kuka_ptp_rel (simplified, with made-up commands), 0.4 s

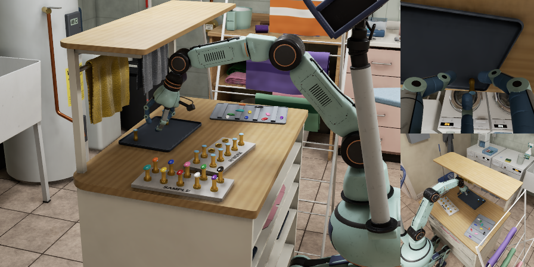R joints -2 23 69 -2 52 -60, 661 15 921, 38 -1 -92, 42 89 17, 37, tips 0 -27 147, 23 13 146, -23 13 146. Torso joints 82. Base. Camera -60 1735 1600, 29 -89 -36, -95 -31 0

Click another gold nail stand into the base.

PTP_REL {A1 -0.29, A2 8.80, A3 -14.57, A4 0.89, A5 2.30, A6 0.01}
GRIP(38.0)
